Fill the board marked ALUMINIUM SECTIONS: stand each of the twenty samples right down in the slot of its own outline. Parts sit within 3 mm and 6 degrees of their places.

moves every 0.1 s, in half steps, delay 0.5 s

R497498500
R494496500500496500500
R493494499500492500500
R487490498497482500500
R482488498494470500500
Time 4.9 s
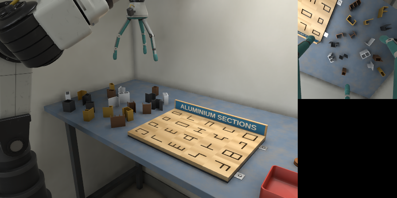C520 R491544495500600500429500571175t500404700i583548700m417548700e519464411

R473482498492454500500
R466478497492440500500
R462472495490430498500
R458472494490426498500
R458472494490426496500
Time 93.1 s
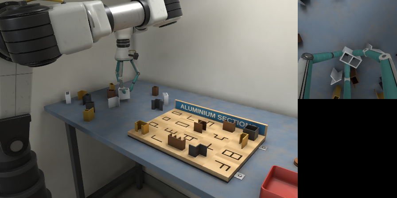C520 R474587519500600500403500474029t500480699i519510699m482510699e512497440

R593498369497532500500i488495496
R592498368497532500500t500504498m512495496
R590498369497532500500t500503499i489496497m511496497
R592496368499530499500t500501500i491497498m509497498e528504346
R593498369499532499500e518508347
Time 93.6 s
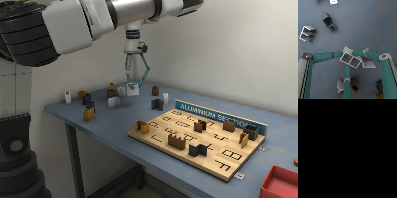C520 R487578500500600501401500490028t500481699i518511699m482510699e525490420

R593498369499532501500m510497497e506510343
R592498371499532501500e497522349
R592498371497530500500e489526351
R592498368497530500500e479532356
R592496368497532500500e470532361
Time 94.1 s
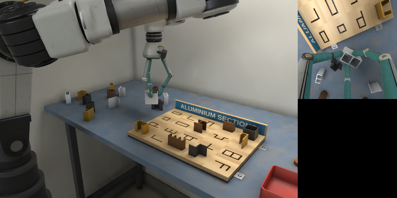C520 R508578471500600500401500514029t500481699i518511699m482511699e535491388

R592496368499532499500t500503499i489497497m510497497
R593498369499532499500t500504498i488496496m511496496
R592498371499532499500t500505498i487496496m513496496
R590498375497530500500
R580496385497528500500m512497496
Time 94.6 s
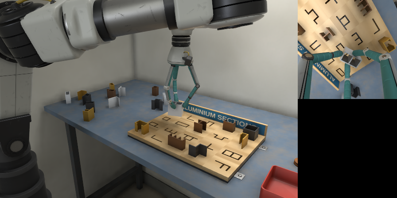C520 R529578443499600500407499537029t500480699i519511700m482510699e534495354

R569498402499524499500
R552506424499518499500m512497497
R536514448499512499500
R519520470
R507518487
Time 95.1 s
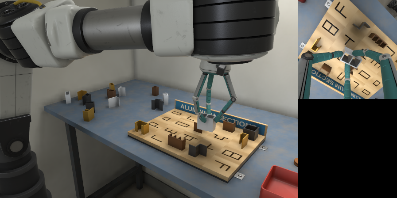C520 R549578414499600501418499558028t500481698i518511699m482510699e525503328

Rt500503500m513496496
Rt500500501i491498497m509498497
R496498501
Ri490497497m510497497
Rt500502499
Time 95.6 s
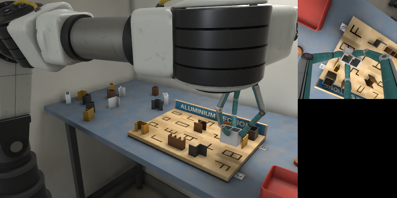C520 R561581398498600500427499568028t500481698i518511699m482511699e519508319

R497498500
R500506497500502497500
R501516493499502496500
R501522493
R501522496497500497500
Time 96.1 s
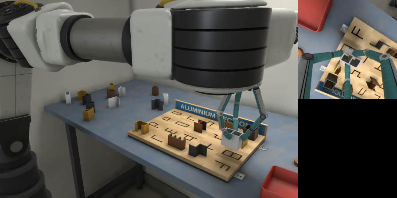C520 R561582397499600500427499568029t500480699i518511699m482511699e519508319

R500518500
R497514500
R497512500
R497510500
R497510500
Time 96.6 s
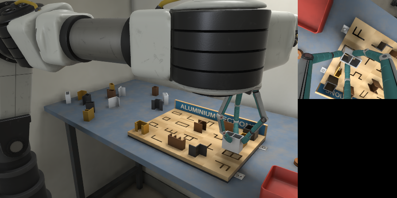C520 R562585396500600499427501569029t500480699i518511699m482511699e519509319

R497508500
R497508500
R497508500
R497508500
hold
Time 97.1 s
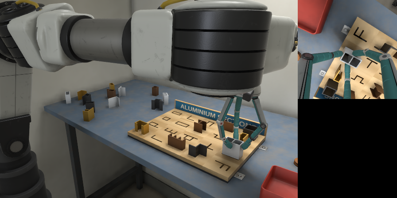C520 R562589396501600498427502568029t500480699i518511699m482511699e519509319

hold
R497498500
hold
hold
R497498500t500501500i495499499m505499499
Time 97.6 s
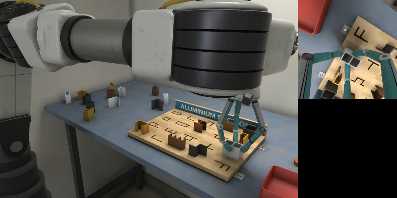C520 R562591396501600498427502568029t500480699i518511699m482511699e519509319

R497500500t500501500i500500501m500500501
Rt500499500i501501500m499501500
Rt500498500i501501500m499501500
Rt500497500i502501499m498501499
R497494500t500497500i502501500m498501500
R496486501t500497500
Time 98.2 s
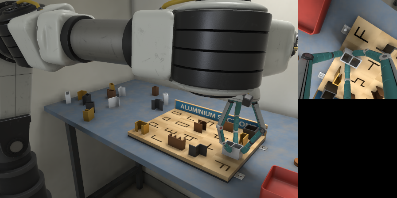C520 R562592396501600498427502568029t500480699i519511699m482511699e519509319

R494476503
R489462514500496500500t500498500m499501500
R483454528500492500500
R471462553500486500500e520480528
R458476577500480500500e529474544
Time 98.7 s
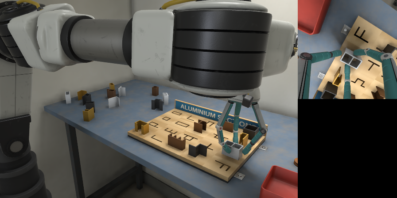C520 R562592396501600498427502568036t500476699i521512699m479512699e519509319

R444488603501474501500e539470563
R435494620501470501500e544466582
R429496631501466501500
R427496636500466500500
R425498638501464501500
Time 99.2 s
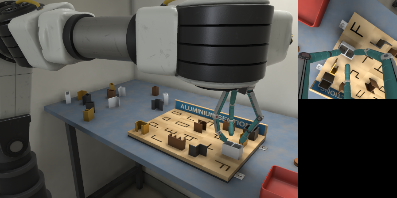C520 R559585402501600498424502564039t500474699i522513700m478513699e520508321

R427498639503464500500e534474623
R425498638503464500500e526474629
R425496638503466500500
R425496638501466501500
R425498638501464501500
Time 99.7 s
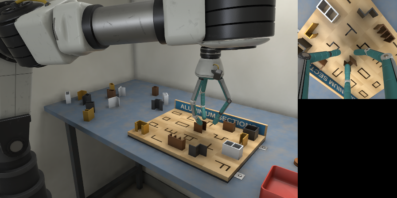C520 R546584429501600499411501545039t500474699i522513700m478513699e530500340

R427498636501464501500
R427498636501464501500e486500637
R431496629503468500500e479502630
R435496620503470500500e473502619
R444496600503474500500
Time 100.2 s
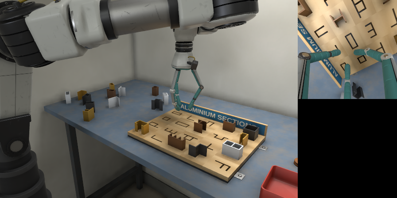C520 R530584460500600499402501520039t500474699i522513700m478513699e536494370

R457498579503480500500
R471500551501486499500
R481502530
R490500513500496500500
hold
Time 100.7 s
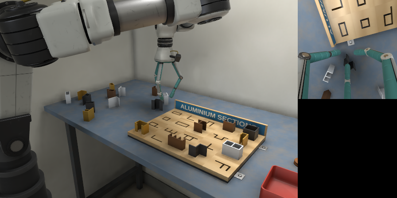C520 R516584488500600499400500494039t500474699i522513700m478513699e533494400

hold
hold
R497502500t500505500i496498500m504497500
R497506500t500509500m508495500
R497518500t500504500i496497500m503498500
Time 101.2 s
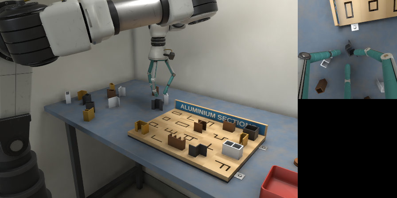C520 R511585497500600500401500486039t500474699i522513700m478513699e529495412

R497526500501500499500t500504500i496497500m504498500
R499532499t500503499i496497499m503498499
R499532499t500507498i491495497m509495497
R499526499t500499500i499500500m500500501
R497518500t500502500i496498499m503498500
Rt500498502i503502502m497502502
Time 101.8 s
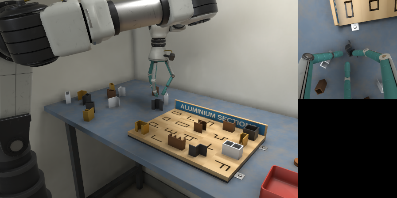C520 R511586497500600500401500486026t500481699i518510699m483509699e529496412

R497502500t500499501
Ri503502501
hold
hold
Rt500503500i498499500m503498500
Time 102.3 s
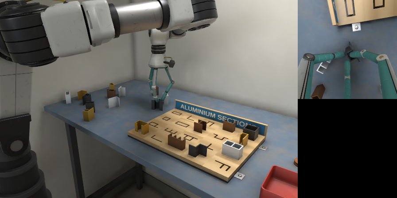C520 R511593497500600500401500486016t500484698i512507698m488507699e530499413

Rt500505500i496498500m505497500
Rt500505500i496498500
Rt500505500i496498500m505497500
Rt500505500i496498500m505497500
Rt500505500i496498500m505497500
Rt500505500i500499500m505497500
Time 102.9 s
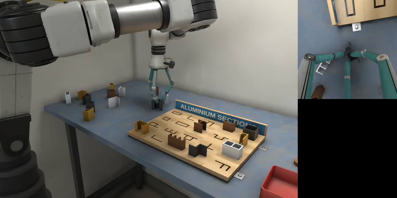C520 R511593497500600500401500486017t500485699i513508699m488507700e530499413

Rt500501499i498499499m502499499
Rt500504498i492496497m507496497
Rt500508496i488493495m511494494
Rt500508497
hold
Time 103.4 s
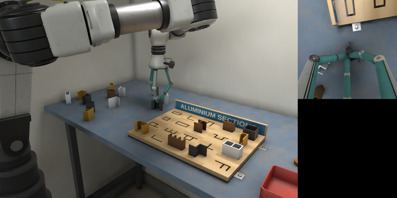C520 R511593497500600500401500486003t500493700i509505700m494503700e530499413

hold
R497488500
R497476500
R500452494500496500500
R503436489500488500500
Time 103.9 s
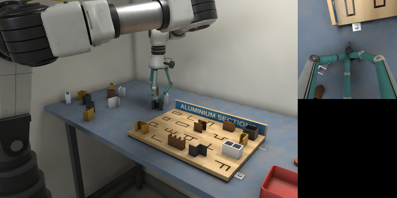C520 R511593497500600500401500486000t500494699i508504699m496502699e530499413

R512424475500474500500
R522428459499458501500
R535446438499438501500
R542464423499422501500e522490420
R548482411499410499500
R550490406499402499500
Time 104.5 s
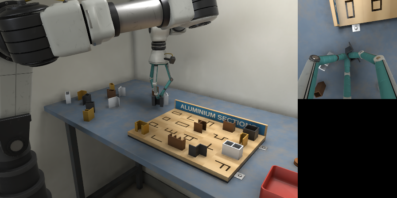C520 R512587497500600500401500483000t500494699i508504699m496502699e530496411

R552496404499400499500
R553498403497398500500
R553498403497398500500
R555498402499398499500e504516398
R552498402499400499500e498512395
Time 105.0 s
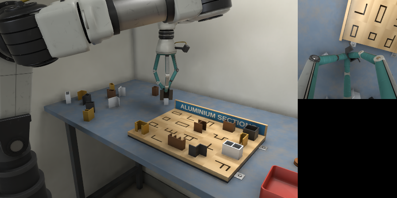C520 R519577483500600500419500441000t500494699i508504699m496502699e534492396

R552498402499400499500
R552498402499398499500
R553498403499398499500
R555498402499398499500
R553496403499400499500
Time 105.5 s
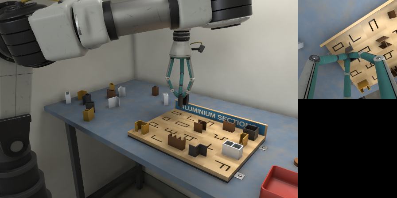C520 R531576462500600499482499402000t500494699i508504699m496502699e536496374

R550498406499402499500
R548500411499408499500
R540508424500420500500
R533518440500436500500
R522530459500456500500
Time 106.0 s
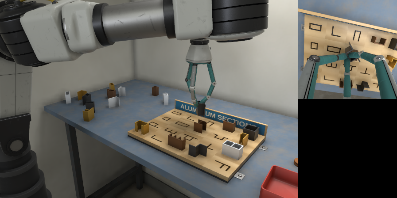C520 R544577440502600500555499417000t500494699i508504699m496502699e534499352

R512538475499472499500
R503534489
R499524496
R497510500501498499500
hold
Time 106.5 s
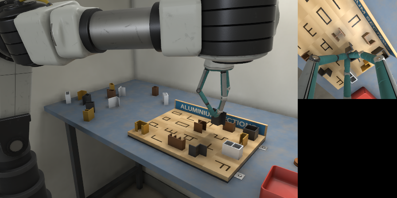C520 R554578422501600502594499467000t500494699i508504699m496502699e528504335

hold
hold
R497504506503500497500
R497508508504500496500
R497512508504500496500
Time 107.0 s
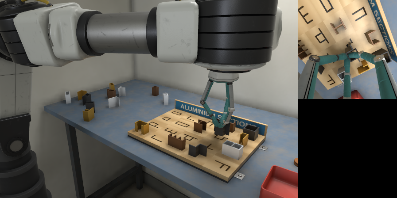C520 R556585419502600501598499479000t500494699i508504699m496502699e527506333

R499510504
R499508501
R499506501
R497506500e500494497
R497508500
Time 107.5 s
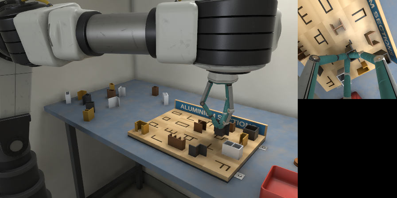C520 R556586420503600503598498479000t500494699i508504699m496502699e527506333

R497508500
R497510500
R497510500
R497510500
R497506500
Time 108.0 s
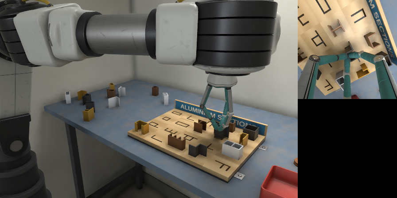C520 R556589420504600504598497479000t500494699i508504699m496502699e527507333

R497504500
hold
hold
hold
R496498501t500505498i492495497m508496497
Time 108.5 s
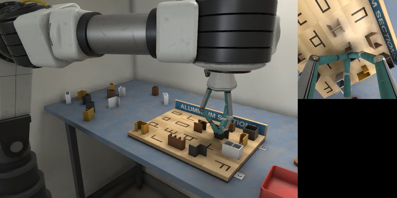C520 R556591420504600504598497479000t500494699i508504699m496502699e527506333

R496500501t500502499i497498499m503499499
Rt500499500i501500500m499500500
Rt500499500i501501500m499501500
Rt500498500i501501500m499501500
R497496500t500498500i502501500m498501500
R497486500t500494500i505502500m494504500
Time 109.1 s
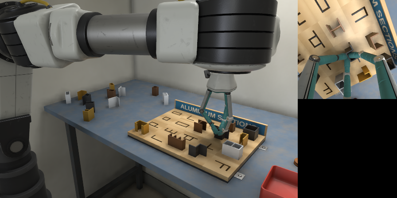C520 R556592420504600504598497479001t500494699i508504699m495502699e527507333

R493474501t500489501i509505500m489507500
R479460507500506500500t500488501i508505500m489507500
R460456517500512500500
R432464528500520500500
R406478539500526500500
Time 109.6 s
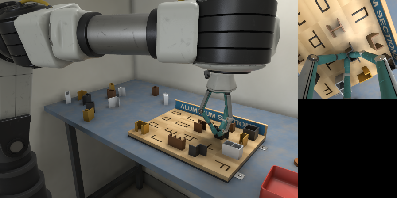C520 R556592420504600504598497479007t500491699i511506700m493504699e527507333

R379490548499532501500
R359496557499538501500e522488554
R349498561500542503500e525482571
R345498562500544503500e526476587
R344498561499544504500
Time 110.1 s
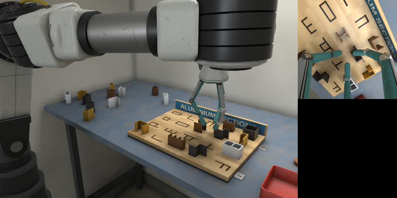C520 R548585424504600504596497471032t500478700i520511700m481511700e528505333

R342498562499544504500
R342498562499546504500
R345498562500546503500e511480643
R345496562500544503500e501480653
R345498559500544503500e489480660
